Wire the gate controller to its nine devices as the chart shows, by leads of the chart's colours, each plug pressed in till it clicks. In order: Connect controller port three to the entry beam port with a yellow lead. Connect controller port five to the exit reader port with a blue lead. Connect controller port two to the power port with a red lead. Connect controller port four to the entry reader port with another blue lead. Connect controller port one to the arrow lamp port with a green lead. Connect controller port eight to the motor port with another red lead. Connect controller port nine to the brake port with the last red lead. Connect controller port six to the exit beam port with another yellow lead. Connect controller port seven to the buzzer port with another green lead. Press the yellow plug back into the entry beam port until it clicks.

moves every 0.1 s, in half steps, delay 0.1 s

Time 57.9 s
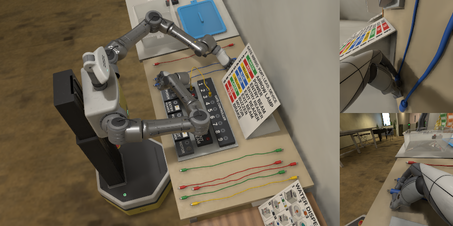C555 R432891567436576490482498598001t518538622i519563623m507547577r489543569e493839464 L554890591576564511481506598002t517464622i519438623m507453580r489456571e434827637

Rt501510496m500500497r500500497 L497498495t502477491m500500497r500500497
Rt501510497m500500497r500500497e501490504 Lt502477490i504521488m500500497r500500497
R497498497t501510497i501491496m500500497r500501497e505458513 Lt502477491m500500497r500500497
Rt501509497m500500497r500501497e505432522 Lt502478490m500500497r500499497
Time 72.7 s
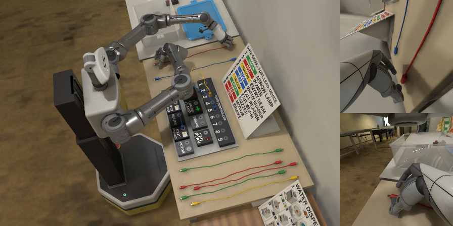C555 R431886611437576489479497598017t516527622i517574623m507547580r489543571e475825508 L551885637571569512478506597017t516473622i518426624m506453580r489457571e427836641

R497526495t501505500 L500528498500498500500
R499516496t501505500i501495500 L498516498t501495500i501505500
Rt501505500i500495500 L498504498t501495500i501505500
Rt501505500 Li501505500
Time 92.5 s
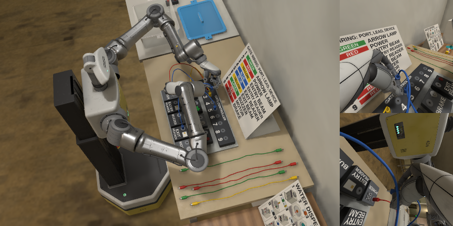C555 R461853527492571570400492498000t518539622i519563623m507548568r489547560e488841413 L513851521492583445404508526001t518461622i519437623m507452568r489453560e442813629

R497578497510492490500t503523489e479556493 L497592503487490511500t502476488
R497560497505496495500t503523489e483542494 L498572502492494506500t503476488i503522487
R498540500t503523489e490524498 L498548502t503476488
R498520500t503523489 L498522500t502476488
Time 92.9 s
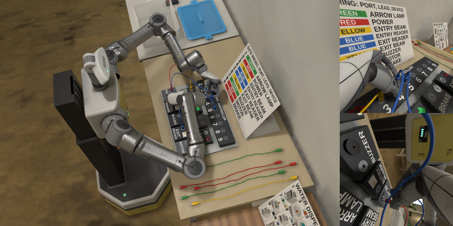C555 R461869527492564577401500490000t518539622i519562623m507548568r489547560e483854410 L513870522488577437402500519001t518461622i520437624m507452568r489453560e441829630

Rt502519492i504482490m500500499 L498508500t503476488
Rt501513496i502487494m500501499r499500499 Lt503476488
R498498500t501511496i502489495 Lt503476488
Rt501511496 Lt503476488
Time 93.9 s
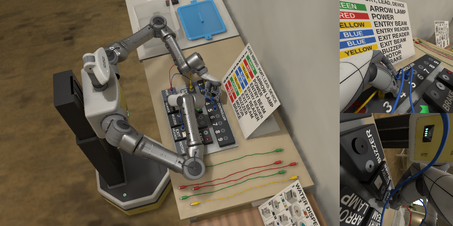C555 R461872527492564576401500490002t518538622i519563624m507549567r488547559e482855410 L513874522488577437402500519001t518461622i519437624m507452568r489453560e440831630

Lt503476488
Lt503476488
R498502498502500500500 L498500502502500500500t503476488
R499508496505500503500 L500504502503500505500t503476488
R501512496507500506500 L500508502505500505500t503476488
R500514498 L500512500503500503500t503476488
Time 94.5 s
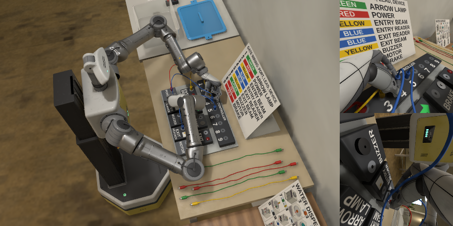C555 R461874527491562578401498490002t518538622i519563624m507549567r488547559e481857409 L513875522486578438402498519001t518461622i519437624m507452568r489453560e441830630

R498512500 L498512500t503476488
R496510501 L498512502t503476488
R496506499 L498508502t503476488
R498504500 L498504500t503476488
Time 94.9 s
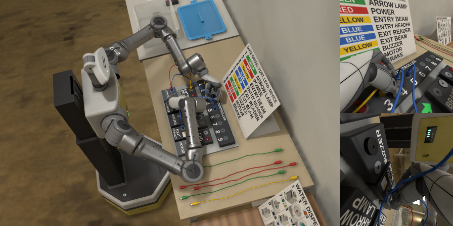C555 R461876527490561579401498490002t518538622i519563624m507549567r488547559e480859409 L513877522486578439402497519001t518461622i519437624m507452568r489453560e441831629

Lt503476489i505523486
Rt501513495i502487494m500499501r501500501 Lt503476489
Rt502515494i503485492 Lt503476489
R498502500t502519492i504482490 L498504500t503476489
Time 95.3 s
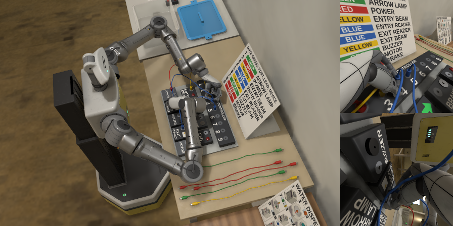C555 R461876527490561579401498490001t518539622i519563624m507549568r489547560e480859409 L513877522486578439402497519001t518461622i519437624m507452568r489453560e441832629

R498508500t502521491i504480488 L498510500t503476489
R498512500t503523490i505478487 L498514500t503476489
R498514500t503524489i505477486 L498518500t503476489
R498516500t503524489 L498520500t503476489
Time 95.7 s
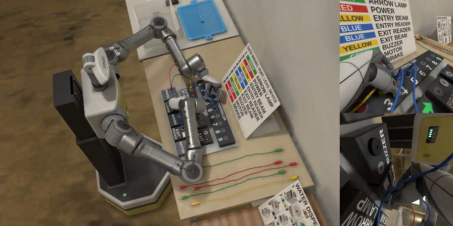C555 R461878527491561579401498490000t518539622i519562623m507548568r489547560e479860408 L513878522486578439402497519001t518461622i519437623m507452568r489453560e441832629

R500516500t503524489 L498520500t503476489
R500512500t503524489 L498516500t503476489
R498510500t503524490 Lt503476489
Rt503524490 Lt503476489
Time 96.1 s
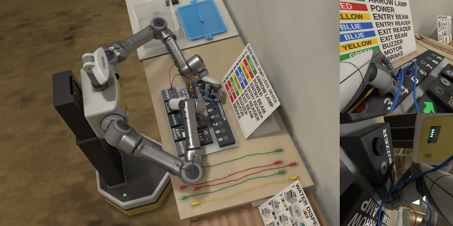C555 R461879527491561579401498490001t518538622i519562623m507548568r489547560e479861408 L513879522487578439402498519001t518462622i519437623m507452568r489453560e441834629

Rt503524490 Lt503476489
Rt503524490 Lt503476489
R498508500t502521491i504481489m500500501r500499501 Lt502479491i504520489m500500501
R498506500t500509496i501493495m500499505r500498505 L498512500t501491496i502508495m500501505r500502504
R500504500t499494500i499507500m500499509r500499507 L498510500t498506500i499494500m500501509r500503507
Rt498489501i498512501m499501508r500498509 L498506500500500502500t498511501i498488501m500499508r500502507
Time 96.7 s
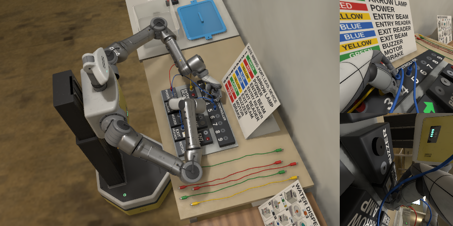C555 R461879527491561579401498490001t518538621i519563623m507548571r489545563e479861408 L513880522486578439402497519001t518462621i519437622m507452571r489455563e441834629

R498500500t498487501i498513501m499500507r500498507 Lt498512501i498487501m500500507
R496494499t499492501i499508501m500499504 L496496499t498511501m500500502r500501505
Ri500502500m500499503 Lt499507500i500498500m500501503
L496496501
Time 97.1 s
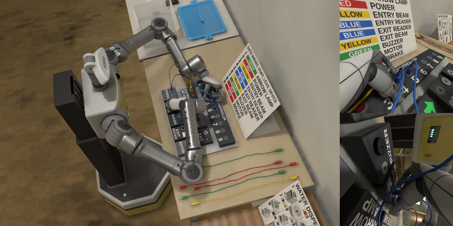C555 R461879527490561578401498490019t516526622i517576624m507547580r489543571e479861408 L513880522486578439402497519021t515476623i517424623m507452579r489457571e441834629

R498486489t500501500i500499500 L500484510t500500499
R502464472 L504462528t501497500i500501500
R504440456 L509438543t501496500
R504420448e499446459 L509418549e483416521
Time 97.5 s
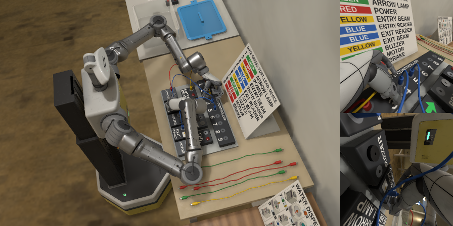C555 R461874523491561579401498490018t516527622i517575624m507547580r489543571e479859406 L514875526486578439402497519020t515476622i518425623m507453580r489457572e440830631

R503408451e502438464 L508404545e482410516
R502398464e507440477 L506394536e483414511
R501400478e512446492 L503396523e487428503
R500408490e516452504 L501404513e492442498
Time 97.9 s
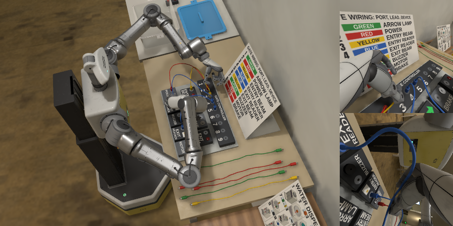C555 R462853513491561578401498490018t516527622i517575624m507547580r489543571e480844398 L516853535486578438402497518018t516473622i518426623m507453580r489457572e435810635

R498432498 L499430504e499462494
R498466500 L498466500
hold
hold
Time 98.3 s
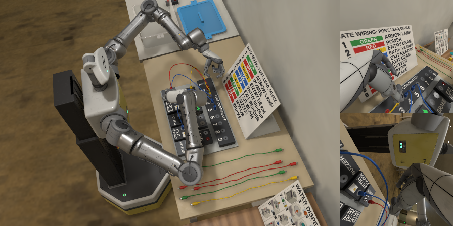C555 R463844513491561578401498490018t516527622i517575624m507547580r489543571e481839399 L516844536486578439402497519018t516473622i518426623m507453580r489457572e434804635

R498498502
hold
hold
hold
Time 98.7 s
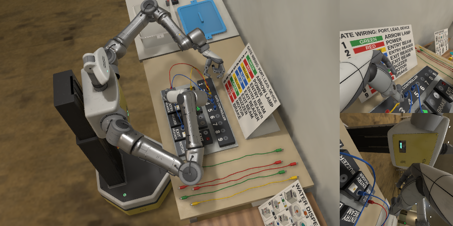C555 R463844513490561579401498490018t516527622i517575624m507547580r489543571e481839399 L516844536486578439402497519018t516473622i518426623m507453580r489457572e434804635

hold
hold
R498498502 L496500499
hold
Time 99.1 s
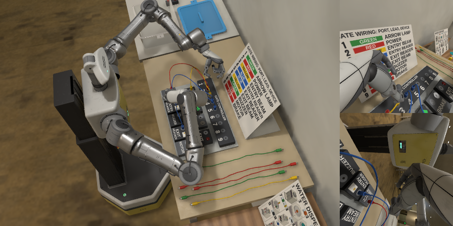C555 R463844513490561579401498490018t516527622i517575624m507547580r489543571e481839399 L516844536486578439402497519018t516473622i518426623m507453580r489457572e434804635

hold
B500493500
B500480500
L499498496 B500465500
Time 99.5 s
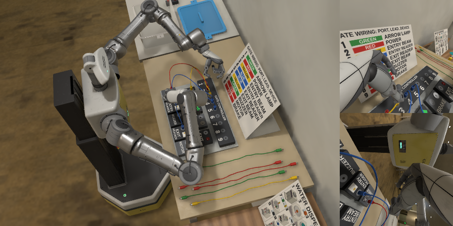C555 R463844512490562578401498490018t516527622i517575624m507547580r489543571e482839396 L517844534486577438402497519018t516473622i518426623m507453580r489457572e435805631

L501498488 B500453499
B499444499
B499439499
B500439500
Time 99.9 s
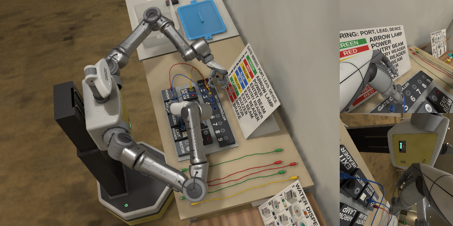C555 R468844488491561579401498490018t516527622i517575624m507547580r489543571e486839374 L522844510485578439402497519018t516473622i518426623m507453580r489457572e440804610

B500444500
B500453499
B500465499
B500480500
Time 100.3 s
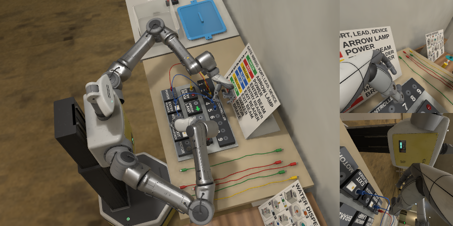C555 R473844468491561579401498490018t516527622i517575624m507547580r489543571e491839354 L526844490485578439402496519018t516473622i518426623m507453580r489457572e445805590

hold
hold
R494498499
hold
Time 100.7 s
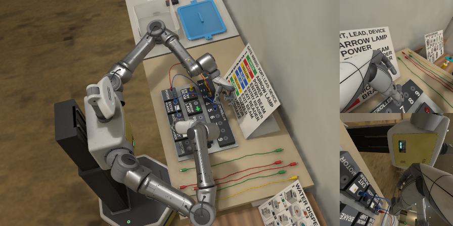C555 R472843468491561578401498490018t516527622i517575624m507547580r489543571e491839353 L526844490486578439402497519018t516473622i518426623m507453580r489457572e445804589

hold
hold
hold
hold
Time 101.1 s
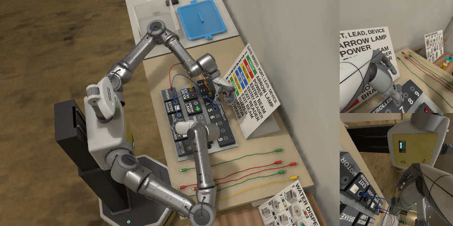C555 R473844467491561579401498490018t516527622i517575624m507547580r489543571e491839352 L526844490485578439402497519018t516473622i518426623m507453580r489457572e445804589

hold
hold
hold
Le502474492
Le499446487
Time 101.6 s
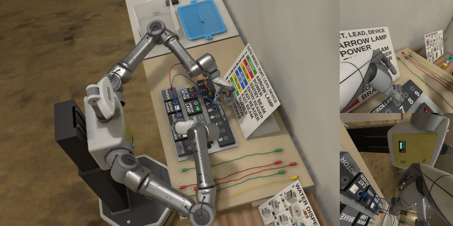C555 R473844467491561578401498490018t516527622i517575624m507547580r489543571e491839353 L526844490485578439402497519018t516473622i518426623m507453580r489457572e445804589

Le498430481
Le499430477
Le500432473
Le501436469
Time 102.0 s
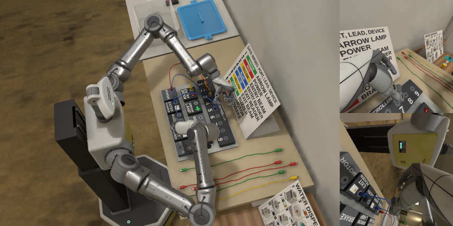C555 R473844467491561578401498490018t516527622i517575624m507547580r489543571e491839353 L526844490485577438402497519018t516473622i518426623m507453580r489457572e444791586

Le503446470
hold
hold
hold
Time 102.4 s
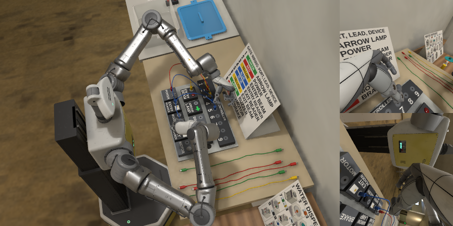C555 R473844467491561579401498490018t516527622i517575624m507547580r489543571e491839353 L526844490486578439402497519018t516473622i518426623m507453580r489457572e443780581

hold
hold
R506472493500508500500 L497476495500506500500
R520448486500518500500 L493454494500514500500
R549450472500526500500 L471448483500522498500
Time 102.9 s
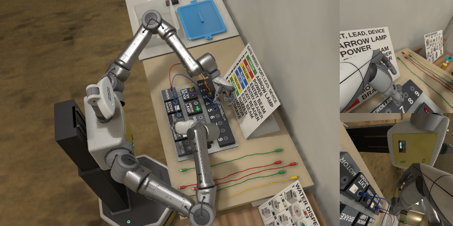C555 R474840467493561579400498494018t516527622i517575624m507547580r489543571e491835351 L526841490484577439402497522018t516473622i518426623m507453580r489457572e442781582

R577468460502530500500e473476455 L451460471500524500500
R593484453502530502500e469484454 L439484462498526500500e501514506
R595494452500532502500 L432508456498526500500
R597502452500532502500 L434516448498526500500
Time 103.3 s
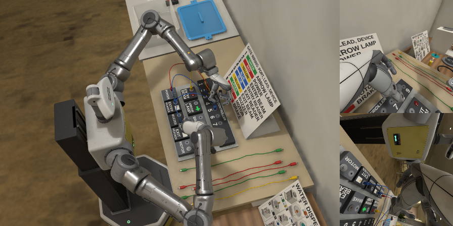C555 R491834459509561579401496514018t516527622i517575624m507547580r489543571e484831341 L516835484474577442408498538018t516473622i518426623m507453580r489457572e441783584

R596506454500532500500 L437514441500526500500
R597508452500532500500e479496475 L443508434500526500500
R596508454500532500500e484492480 L446504429498526502500
R596510454500532500500 L449500427498526500500e540516470
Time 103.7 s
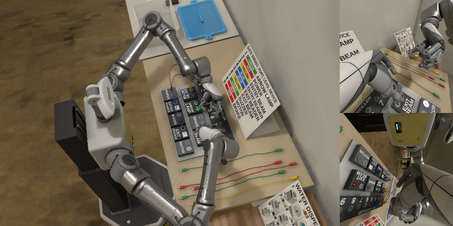C555 R512835449526562575407495536018t516527622i517575624m507547580r489543571e479830335 L503838472464577447416498554018t516473622i518426623m507453580r489457572e446785581

R597508458498534500500 L451498425498526500500e543512465
R599508461498534500500 L454498424498526500500e546512459
R601508463500532500500 L455502424500526500500
R603506470500532500500 L457508427498524500500
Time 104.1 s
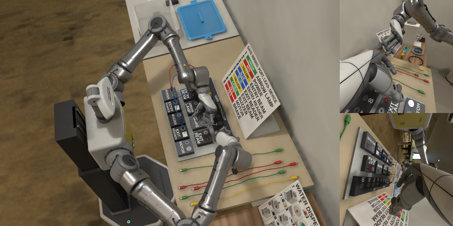C555 R530837442540562567416495554018t516527622i517575624m507547580r489543571e478829334 L494838459456577453426499567018t516473622i518426623m507453580r489457572e452786575

R604504476500534500500 L457518427498524500500
R603502490498534500500 L458530431498526500500
R604500503498534498500e537496543 L459540435498526500500
R600512518500532498500e539500548 L466552443498524500500
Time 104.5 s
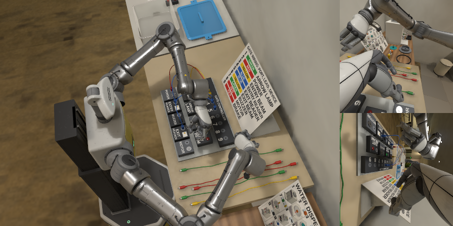C555 R553838436553563557430494572018t516527622i517575624m507547580r489543571e482829338 L486841445449577462440500580018t516473622i518426623m507453580r489457572e462791565

R594530527500532498500 L470562450498524500500
R579558530500534500500 L475570457498524500500
R564578527498534500500 L477574464498524500500e535578455
R549594521498534498500 L479576467498524500500e528576457
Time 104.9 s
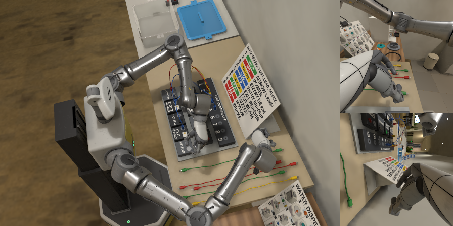C555 R575847441565564541451493587018t516527622i517575624m507547580r489543571e489832348 L479856434442576472457501590018t516473622i518426623m507453580r489457572e472806553

R541598519500532498500 L478576469498524498500
R537602519500532498500 L479578473498524498500
R535602518500532498500 L479578475500524498500
R531596517500528498500e507550534 L478572479500520500500
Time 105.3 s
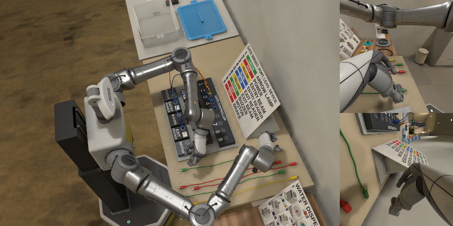C555 R585867443572565525472494596018t516527622i517575624m507547580r489543571e490842352 L475872428438576482474502597018t516473622i518426623m507453580r489457572e477822543

R525586516500522498500 L479562483500514500500
R520564513500512498500 L482548490
R512546509 L485534495
R505522505 L488516497
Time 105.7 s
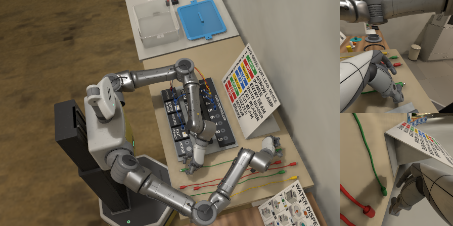C555 R592883445575565516484494599018t516527622i517575624m507547580r489543571e491849358 L471885425437576487483502599018t516473622i518426623m507453580r489457572e477831539

hold
hold
hold
hold
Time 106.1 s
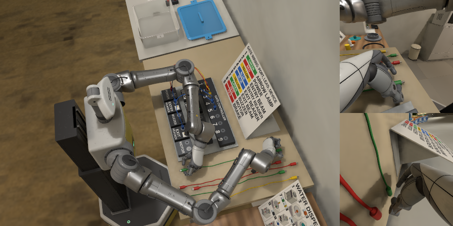C555 R592885446575564516484494599018t516527622i517575624m507547580r489543571e491850358 L470886425437576487483502598018t516473622i518426623m507453580r489457572e477831539

hold
R498498500
R498498498
L500500498
hold
L498498500
hold
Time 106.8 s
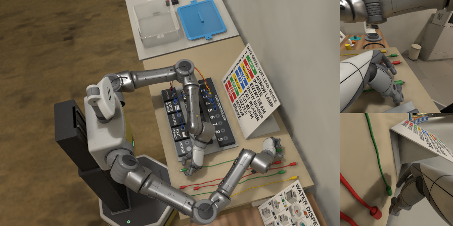C555 R592885446575564516484494599018t516527622i517575624m507547580r489543571e491850358 L471886425437576487483502598018t516473622i518426623m507453580r489457572e477831539

R496506501t501504500i501496500 L496506501t500497500i500503500e500504498
R496520501t501505500i501495500 L496522501t501495500i500505500
R498528502t501505500i501495500 L498528502t501495500
R498520502t501505500i500495500 L498520500t501495500i501505500
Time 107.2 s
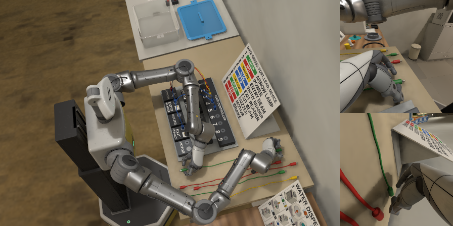C555 R592887446575564516484494599013t516530622i518572624m507547580r489543571e491851358 L470888425437577487483502598014t516471622i518428624m507453580r489457572e477831539

R498512502t501505500i500495500 L498510500t501495500i501505500
R496504499t501505500i500495500 L498504500t501495500i501505500
Rt501505500i501495500 Lt501495500i500505500
Rt501505500i501495500 L498500500t501495500i500505500
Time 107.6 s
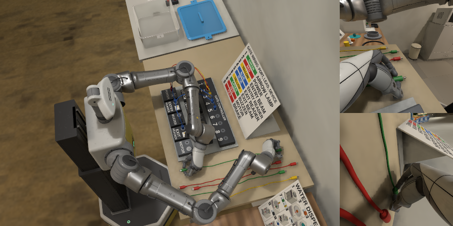C555 R592890446575564516484494599005t517536622i518566624m507547580r489543571e491852359 L470891425437576487483502598004t517464622i519435624m507453580r489457572e477833539

Rt500502500i500499500 Lt500499500i500501500
Rt501509497i501491496m500500499r500501499 Lt501492497i502509496m500500498r500499498
Rt502517493i503483490m500500496r500500497 Lt502483492i504517490m500500496r500500497
Rt503524489i505477486 Lt502477489i504522486r500500497
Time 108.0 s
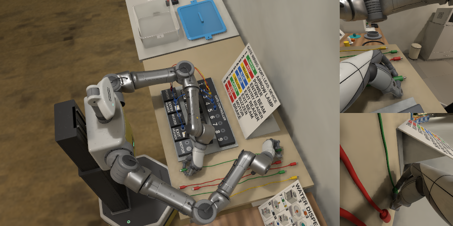C555 R592890446575564516484494599002t517537623i519564624m507547580r489543571e491852359 L470891425437576487483502598002t517463622i519436624m507453580r489457571e477833539

Rt502523490m500500497r500500497 Lt502478490m500500497r500500497
Rt502524489m500500497r500500497 Lt502482493i499516492m500500497r500500497
Rt503524489m500500497r500500497 Lt501487496i499510496m500500497r500500497
Rt503524489m500500497r500500497 Lt501490497i500508497m500500497r500500497
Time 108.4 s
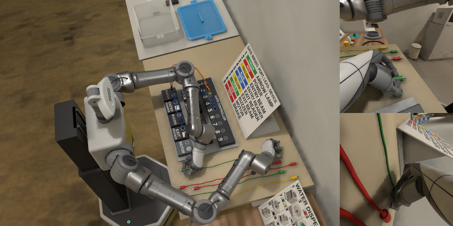C555 R592890446575564516484494599001t518538622i519563623m507547575r489543567e491852359 L470891425437576487483502598000t518462621i520438622m507453575r489457567e477833539

Rt503524489m500500497r500501497 Lt501490497m500500497r500499497
R494490501t503524489m500500497r500501497 L502484502t501490496m500500497r500499497
R489472502t503524489m500500497r500501497 L509456506498500498500
R484450500500500502500t502522491i504480489m500500497r500501497 L518426512497502493500t501490496i502510495m500500497r500499498e501458515
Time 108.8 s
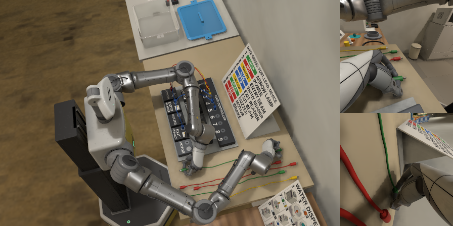C555 R592889446575564516484494599001t518538622i519563623m507547571r489544563e491852358 L471889426437576487482502598001t518462622i519437623m507453571r489456563e477831540

R475436503501500506500t502516494i503485493m500501497 L524406520497506485500
R469430503502502511500t501511496i502490496r500501498 L529398527497508479500t501488496i502511495m500499498r500499498
R468428507503504515500t501512496i502489495m500501499r500502499 L532396530497510477500t501486495i502513493r500499499
R466432507502506519500t501514494i502486493e509456498 L534398530497510477500t502484494i503515492e492444525
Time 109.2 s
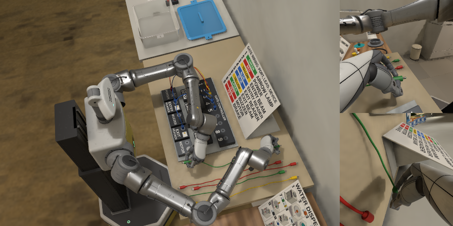C555 R588878446573567516485493599001t518538622i519563624m507548568r489545560e491847355 L476873429444582487486506599001t518462622i519437623m507452568r489455561e476821544

R466430507502506519500t502517493i503484491 L534398530495510476500t502481492i504517490e488444524
R464430506502504517500t502519492i503482490 L534398532496508474500t502479491i504519489
R463430508502504519500t502518492 L532400532497508477500t502479491i504520488r500499500
R464428506502504519500t502519492 L533400536497510477500t502478490i504521487
